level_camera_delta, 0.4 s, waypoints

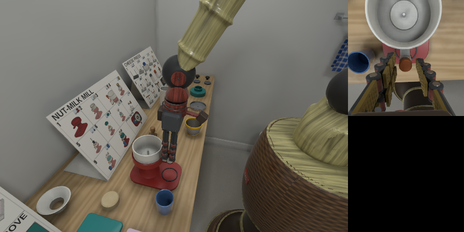R 3 430 412, -5 100 2, 25 -1 97, 35. Base. Camera 574, 2 57 82, 100 -3 0

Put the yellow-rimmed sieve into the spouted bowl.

R502476504500500500508
